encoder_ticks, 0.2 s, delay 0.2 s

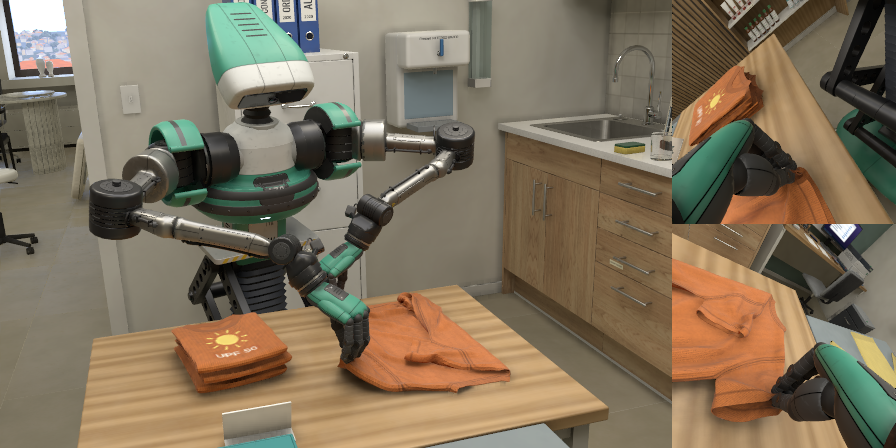R joints 94 43 -99 94 -107 41 -161, 586 -89 65, 4 2 -100, 78 62 4, 0, tips 16 41 125, 22 52 126, 6 49 126, -13 47 122, -28 49 109. L joints 96 52 -108 128 95 -45 -32, 311 40 40, -1 5 -100, 18 98 4, 0, tips 14 -42 125, 22 -52 126, 2 -49 126, -13 -47 122, -28 -49 109. Torso joints 228. Base. Camera 1564 -676 641, -83 48 -28, 51 86 -4
3117,2542,923,3117,831,2510,219,0,16,41,125,22,52,126,6,49,126,-13,47,122,-28,49,109,3141,2640,819,3506,3129,1539,1688,0,14,-42,125,22,-52,126,2,-49,126,-13,-47,122,-28,-49,109,228,0,0,2048

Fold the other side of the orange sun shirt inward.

3159,2469,936,3097,823,2588,263,0,19,77,106,19,30,116,5,37,120,-13,48,122,-28,49,109,3160,2657,829,3516,3143,1508,1686,0,19,-78,107,19,-30,116,5,-38,120,-13,-47,122,-28,-49,109,228,0,0,2048
